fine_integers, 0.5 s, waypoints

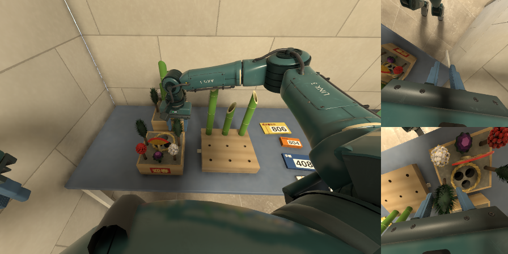R 506 -135 209, 0 0 -100, 46 89 0, 56. L 320 259 345, 0 -1 -100, 1 100 -1, 24. Base. Head -22 46. Camera 104 -30 637, 64 -26 -72, -38 -93 0
50572,-13476,20857,-7483,-30477,-12,5551,31979,25946,34486,-139,-31395,79,2427,0,0,0,-3847,8014

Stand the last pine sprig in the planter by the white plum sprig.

50597,-13485,19544,-7484,-30489,-21,5344,31974,25946,34487,-139,-31395,79,2427,1,6,-1,-3845,8014
